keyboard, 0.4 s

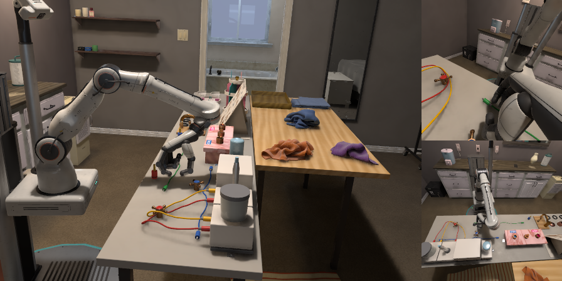R -112 625 1303, 3 93 -36, -100 1 -7, 15, tips 24 41 155, 24 92 156, 9 62 105, -14 57 94, -30 55 85. Base. Camera 672, 1 34 94, 100 -4 0

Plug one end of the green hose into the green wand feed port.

> a17 f3 w1 e13
